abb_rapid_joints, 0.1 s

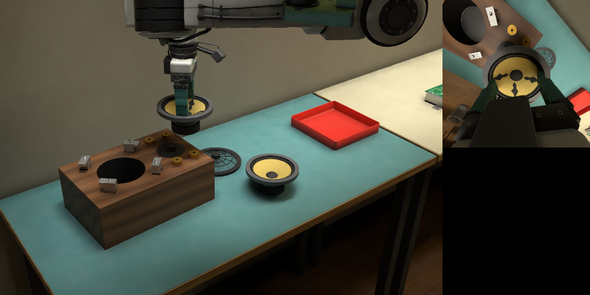R joints -25 92 108 95 -90 -72 -81, 764 -177 1050, 0 0 -100, 19 -98 0, 86. Torso joints 577. Base. Camera 329 967 1650, 25 -82 -51, -96 -29 0
MoveAbsJ [-25.2,91.8,108.2,95.3,-90.2,-71.8,-80.6], vmax, fine, tool0;
g_MoveTo 86.1;
Set_torso [576.8];
Set_base [0.0,0.0,0.0];

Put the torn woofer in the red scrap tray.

MoveAbsJ [-18.8,91.8,107.8,98.4,-89.4,-72.1,-90.1], vmax, fine, tool0;
g_MoveTo 94.0;
